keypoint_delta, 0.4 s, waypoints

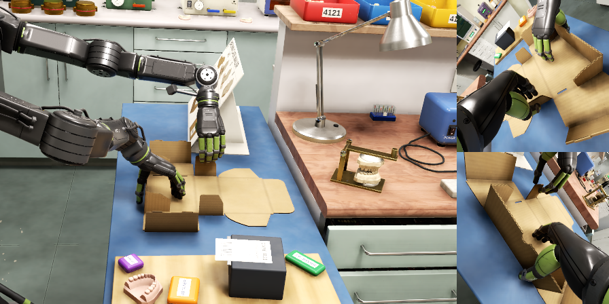R -128 761 1308, 1 100 -4, 85 1 52, 85, tips 15 -3 124, 21 97 125, 4 97 125, -13 98 122, -28 98 105. L -17 714 1465, 3 100 1, -14 0 99, 17, tips 15 -31 124, 21 -63 125, 4 -63 125, -12 -64 122, -28 -66 109. Base. Camera 778, 3 43 90, 100 -8 0

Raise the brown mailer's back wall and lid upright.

R504520500481490489489507495t500501501i501501500m501513501r500500500l500500500 L502514500499501504500501496t500500500i500500500m500500500r500500500l500500500
